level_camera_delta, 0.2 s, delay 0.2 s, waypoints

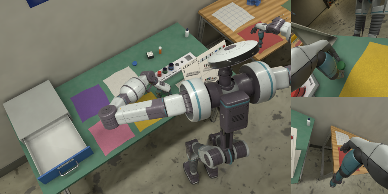R 745 1460 1403, 0 100 0, -14 0 99, 119, tips 21 -14 152, 30 130 154, 6 130 155. L 61 1721 1093, 0 100 0, -100 0 1, 25, tips 21 -27 153, 22 -91 155, 9 -54 93. Base. Camera 1742, -4 85 53, 100 5 0

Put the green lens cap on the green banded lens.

R500500500500500500500t500500500i500500500 L501500501500500500490t500493500i501508500m500500500 B499500500
